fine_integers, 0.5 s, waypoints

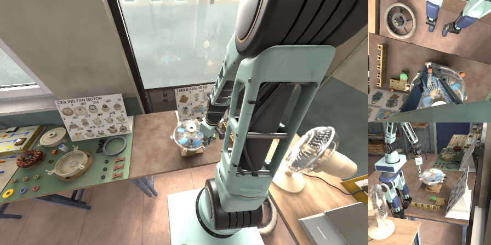R 332 -67 200, 0 0 -100, -51 86 0, 14. Base. Camera -3 121 788, 65 -12 -75, -18 -98 0
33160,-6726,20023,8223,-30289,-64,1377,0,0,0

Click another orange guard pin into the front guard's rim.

33118,-6819,18734,8222,-30288,-65,0,24,-13,3
